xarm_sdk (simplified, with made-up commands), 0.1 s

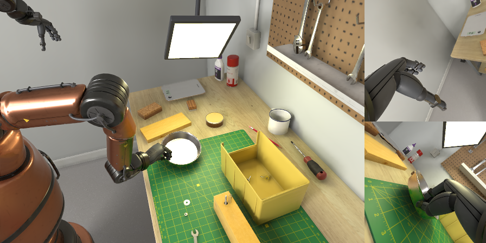R 273 -531 926, 43 -31 -85, 70 -48 53, 0, tips 15 34 103, 17 44 106, 3 41 105, -10 42 99. L 460 -93 1307, 0 0 -100, -100 0 0, 81, tips 13 10 103, 18 -89 104, 3 -89 105, -11 -90 102. Camera -374 -773 1618, 77 19 -61, 17 -98 -9
right.set_servo_cartesian([273.3, -531.5, 925.5, 148.2, 0.7, 55.3])
right.set_gripper_position(0)
right.move_thumb(14.9, 34.0, 103.2)
right.move_index(17.2, 44.1, 106.1)
right.move_middle(2.5, 40.9, 105.0)
right.move_ring(-10.1, 41.6, 99.3)
left.set_servo_cartesian([459.5, -93.2, 1307.0, 180.0, 0.0, -90.0])
left.set_gripper_position(850)
left.move_thumb(12.6, 10.3, 103.3)
left.move_index(17.8, -89.0, 104.3)
left.move_middle(3.4, -89.5, 105.3)
left.move_ring(-10.6, -90.1, 102.1)

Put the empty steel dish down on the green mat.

right.set_servo_cartesian([273.1, -530.5, 915.1, 148.7, 0.2, 55.5])
right.move_thumb(18.4, 62.7, 86.3)
right.move_index(15.2, 25.1, 97.1)
right.move_middle(4.6, 32.9, 100.0)
right.move_ring(-9.9, 42.9, 100.9)
left.set_servo_cartesian([459.9, -93.2, 1306.7, 180.0, 0.0, -90.0])
